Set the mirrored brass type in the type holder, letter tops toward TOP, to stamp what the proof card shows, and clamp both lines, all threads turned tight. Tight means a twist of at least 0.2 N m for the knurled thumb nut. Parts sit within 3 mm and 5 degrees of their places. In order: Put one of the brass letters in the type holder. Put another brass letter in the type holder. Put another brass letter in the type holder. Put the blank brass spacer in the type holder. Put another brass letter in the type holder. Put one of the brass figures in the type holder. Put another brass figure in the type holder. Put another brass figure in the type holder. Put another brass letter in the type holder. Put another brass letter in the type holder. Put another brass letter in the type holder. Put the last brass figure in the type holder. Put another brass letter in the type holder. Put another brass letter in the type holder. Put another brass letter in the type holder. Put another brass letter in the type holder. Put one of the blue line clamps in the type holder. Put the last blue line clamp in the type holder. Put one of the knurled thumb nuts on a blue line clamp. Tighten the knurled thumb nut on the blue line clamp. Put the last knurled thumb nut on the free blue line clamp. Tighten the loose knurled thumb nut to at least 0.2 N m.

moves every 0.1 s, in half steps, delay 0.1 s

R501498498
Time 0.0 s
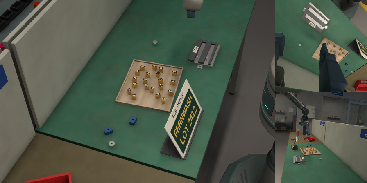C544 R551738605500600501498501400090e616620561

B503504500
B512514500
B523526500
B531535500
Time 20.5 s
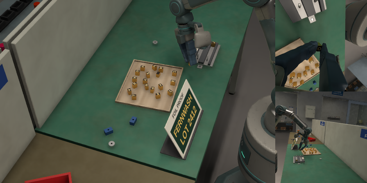C544 R557786589516592464539461417012e601675554

R569498593502564499500
R569498595502564499500
R569500593502564499500
R559508581500562500500
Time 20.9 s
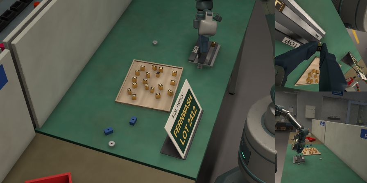C544 R573786612496592461491461409012e611677564

R546514564502554499500
R530518542502540499500
R516514522502526499500
R506508509502514499500
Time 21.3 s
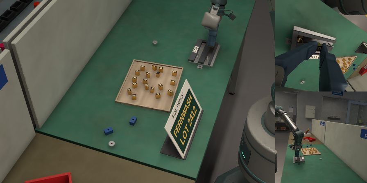C544 R578789620486592463469461414012e616679569

R502502501
hold
hold
R502504499500498500500
R502510499
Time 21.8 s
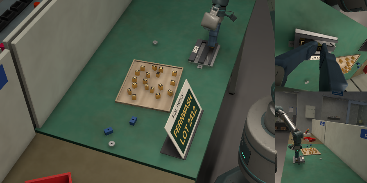C544 R579790620486592464467461414012e616679570

R501516498500498500500
R501516498
R501516498
R502514499
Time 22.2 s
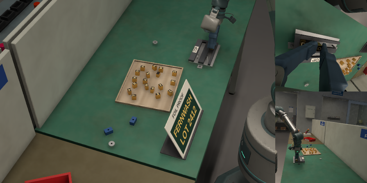C544 R579794620486592464468461414012e616681571

R501512498
R501510498
hold
R502500499
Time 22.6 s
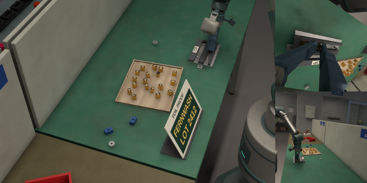C544 R579797620486592464468461414012e615681572

hold
hold
R502498499500500500510
R502498499500500500505
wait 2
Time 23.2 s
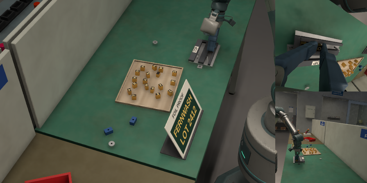C544 R579796620486592464468461414015e615681572

R504500499
R501496498
R501488498
R501480498
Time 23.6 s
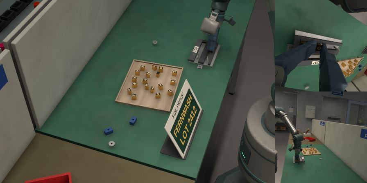C544 R579796620486592464468461414017e615681572

R498466494501496502500
R491454488501490502500
R472450472500478500500
R448460452502464499500
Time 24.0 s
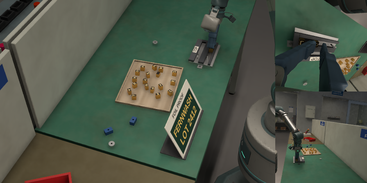C544 R576788618489592463475461411017e615678568

R426476433502454499500
R413488422502450499500
R407494417502446499505
R405496418502446501500
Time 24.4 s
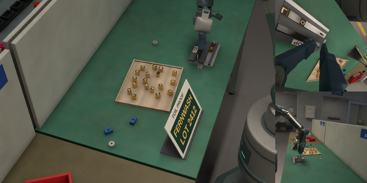C544 R561785605501593463502463407017e605677560

R405498418503446503500
R407498417503446503500
R407498415502446501500
R407496417502446501500
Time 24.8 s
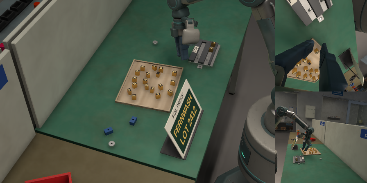C544 R541785588514594469539466414022e592679552

R407498417501446504500
R407498417501446504500
R407498417501446504500
R405498418501446504500
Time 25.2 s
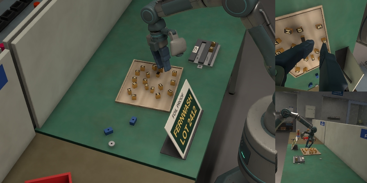C544 R521785571524595478569467436022e579684544

R408502419502446506500
R410506419502446506500
R421514428501448504500
R434526441501452504500
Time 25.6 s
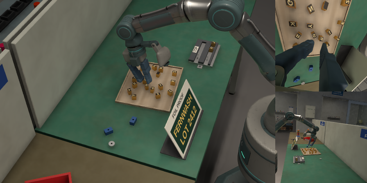C544 R501786554528595490590470467022e567692534

R457534462499460504500
R478530479499472504500
R494520493501484502500
hold
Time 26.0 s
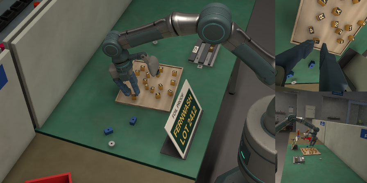C544 R493792547529596497595471492022e561696531

hold
R502498499
hold
hold
R506508498
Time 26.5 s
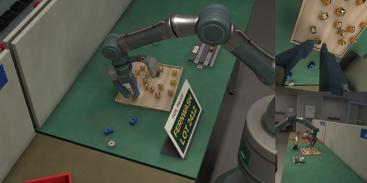C544 R493793547529596498596471493022e561697530

R510516497500498500500
R510520497
R506518498
R500514500
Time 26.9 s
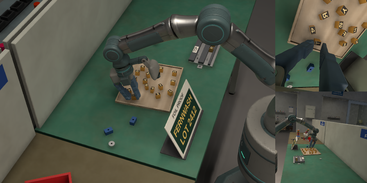C544 R494797547529596498596471494022e561697531

R498508501
hold
hold
R501496498500500500491
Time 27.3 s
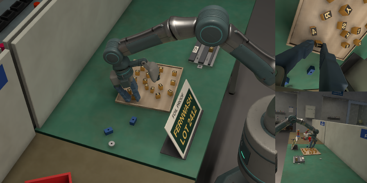C544 R494799547529596498596471494022e560698531

hold
hold
R502498499
hold
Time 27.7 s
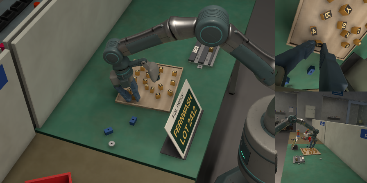C544 R494799547529596498596471494018e560698531

R502498499500500500492
hold
hold
R502488499
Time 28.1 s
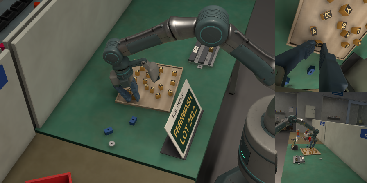C544 R494799547529596498595471494018e560698531

R502476499
R505456503501502502500
R515446508501504502500
R538446527500506500500
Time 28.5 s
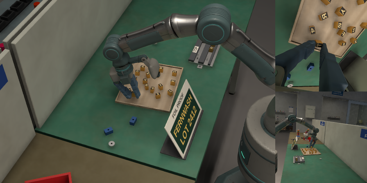C544 R495791548528596498596472492018e563695531

R563456547499506498500
R583472562500508500500
R594486570500508500500
R597494573500508500500
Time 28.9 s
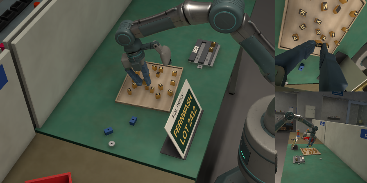C544 R510786560528596496595472487018e574685535

R597496573499508498500
R597496573501508498500
R597496573502508499500
R597496573502510499500
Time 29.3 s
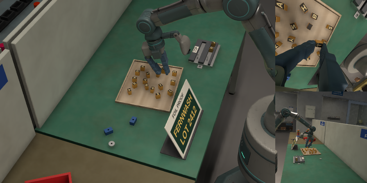C544 R530785576527596494594472482018e586678541

R597496573502510499500
R597496575501508498500
R597496573501508498500
R597498573502508499500
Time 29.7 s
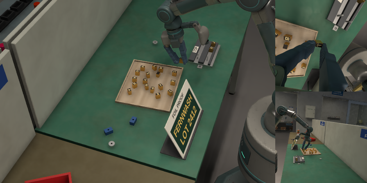C544 R550785591527596492593472475018e596675547

R597498573502508499500
R597498575502508499500
R594502572502508499500
R581506563501508498500
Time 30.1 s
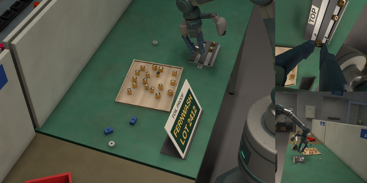C544 R570786607526596490591472470018e605673553

R565512549501508498500
R542516532
R526516518502502499500
R512508507
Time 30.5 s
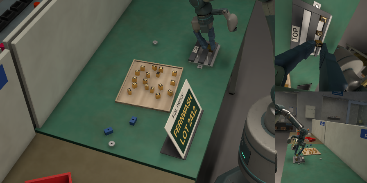C544 R579789615526596490590472466018e607675557

R504502501500502500500
hold
R501498498500500500500
R501498498
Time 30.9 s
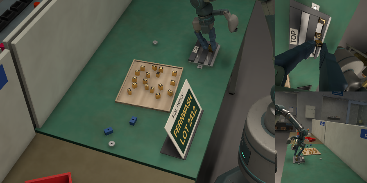C544 R580790615526596489589471465018e607675558

R502502499
R500508500500502500500
R500514500
R500518500
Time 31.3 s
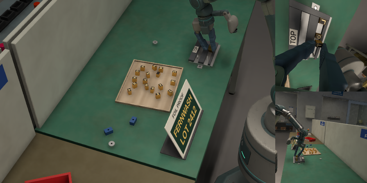C544 R580792615527596489589471465018e607676559

R502516499
R504512501
R505506505
R507500511
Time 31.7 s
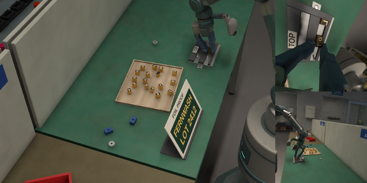C544 R580795616527596489589471465018e606677561

R507498517
R507498517
R509498516502500499500
R508496514
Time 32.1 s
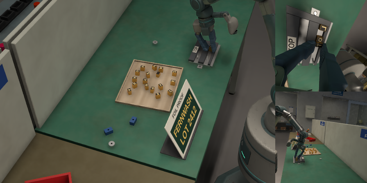C544 R581795620527596489589471465018e606678563

R508496514
R508498514500500500504
R507500511
R503502505
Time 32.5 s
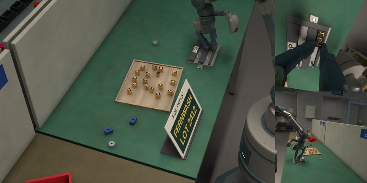C544 R583795623527596489589471465018e606679564

R502504501
R502506501
hold
hold
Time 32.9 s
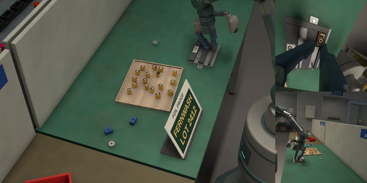C544 R583797623527596489589471465018e606680565

R502498499
hold
R502498499501500502510
R502498499501500502504
hold
R498502501502500499500
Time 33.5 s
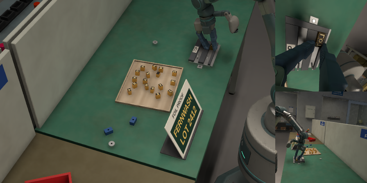C544 R583796623526596489589472465023e606679565

R498502501
R501496498
R503492497
R503482497
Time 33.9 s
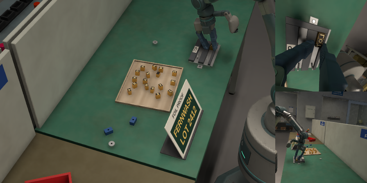C544 R583796623527596490589471465022e606679564

R501472498
R492458494
R477450485499502498500
R452456467499502496500
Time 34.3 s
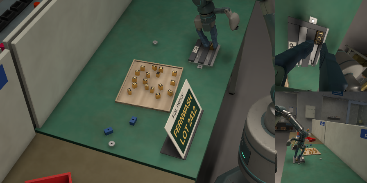C544 R582790622527596490589471464022e607677561

R425470452497502497495
R405482441497504495500
R397492435497504495500
R392498430497504495500
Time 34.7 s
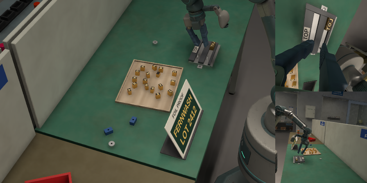C544 R565784612530595488587467463018e598678557

R392498430497504497500
R392498432497506497500
R391500432497506497500
R391504432497506497500
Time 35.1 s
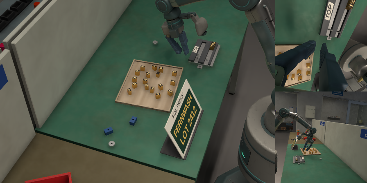C544 R543784598533593485584464460017e586684554

R397512433497504497500
R415526444497504497500
R437538459497504497500
R465538478498504499500
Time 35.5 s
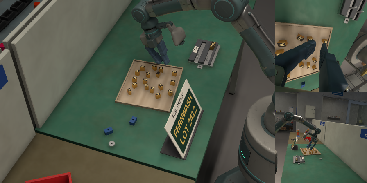C544 R522788586536592483582460459017e573693553

R485530490498502501500
R497516497
hold
hold
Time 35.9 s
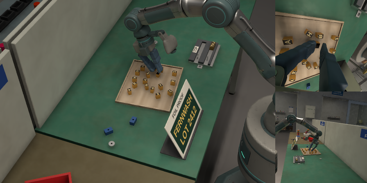C544 R519794584537591481581459458017e570696553

hold
R507506496
R512516492
R511520493
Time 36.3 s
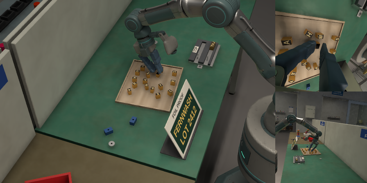C544 R520796583536591481581459458017e570696553

R505516497
R499510498
R498506501
hold
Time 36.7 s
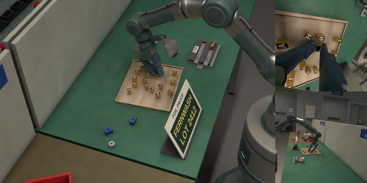C544 R520799583537591481581459458017e569697553

hold
R501498498500500500500
R501498498500500500492
hold
hold
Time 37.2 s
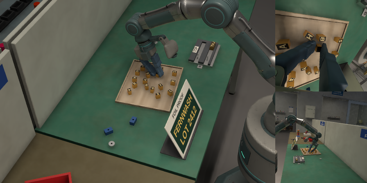C544 R520799583537591481581459458013e569697554

hold
R502496499500500500495
R502496499500500500495
hold
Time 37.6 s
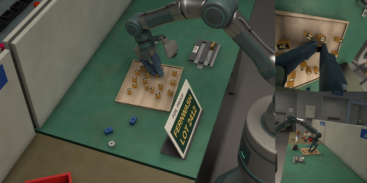C544 R520799584537591481581459458012e569697554

hold
R501488498
R501476498500502500500
R504458499500508500500
R514448505500518500500
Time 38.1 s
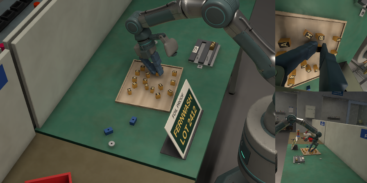C544 R520794584536591480579459455012e571696553

R538448517500534500500
R564456528500548500500
R585470539500556500500
R595482545500562500500
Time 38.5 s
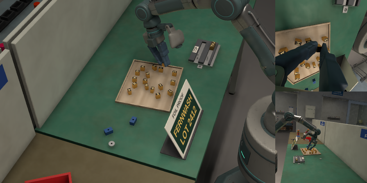C544 R531787589528591470563459434012e582688557

R600492548499564498500
R600496549499564498500
R598496550500562500500
R598496550500562500500
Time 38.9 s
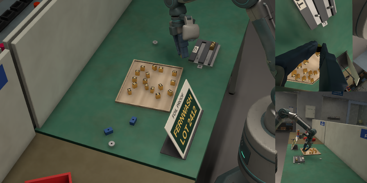C544 R554786601509591459522458412012e597682562

R598498550501564498500
R596502549501562498500
R582506544502558499500
R565512534500552500500
